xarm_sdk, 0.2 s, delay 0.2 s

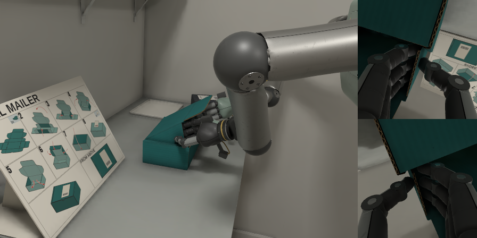R 565 -155 959, 89 26 -37, -17 95 27, 6, tips 0 -14 144, 23 9 146, 0 10 146, -23 11 147. L 566 51 957, 88 -27 -39, 18 95 -26, 0, tips 0 9 145, 23 -4 146, 0 -6 147, -23 -9 147. Base. Camera 357 907 1325, 23 -91 -33, -96 -27 7
right.set_servo_cartesian([565.2, -155.2, 959.0, 143.8, 62.8, 157.1])
right.set_gripper_position(39)
right.move_thumb(0.0, -13.5, 144.4)
right.move_index(23.0, 9.0, 146.2)
right.move_middle(0.0, 10.0, 145.7)
right.move_ring(-23.0, 11.4, 147.2)
left.set_servo_cartesian([565.6, 50.8, 957.4, -146.6, 62.1, -160.6])
left.set_gripper_position(0)
left.move_thumb(0.0, 9.3, 144.6)
left.move_index(23.0, -4.0, 146.3)
left.move_middle(0.0, -6.3, 147.3)
left.move_ring(-23.0, -9.1, 146.6)
base.move(0.0, 0.0, 0.0)

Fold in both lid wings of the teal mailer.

right.set_servo_cartesian([565.1, -154.6, 958.9, 143.8, 62.8, 157.1])
right.set_gripper_position(322)
right.move_thumb(0.0, -37.5, 144.0)
right.move_index(23.0, 30.0, 146.0)
right.move_middle(0.0, 29.8, 146.1)
right.move_ring(-23.0, 30.3, 146.5)
left.set_servo_cartesian([566.0, 50.7, 957.1, -146.3, 62.1, -160.4])
left.move_thumb(0.0, -1.3, 140.3)
left.move_index(23.0, 1.4, 143.8)
left.move_middle(0.0, 2.1, 143.8)
left.move_ring(-23.0, 2.2, 141.2)
base.move(0.0, 0.1, 0.0)
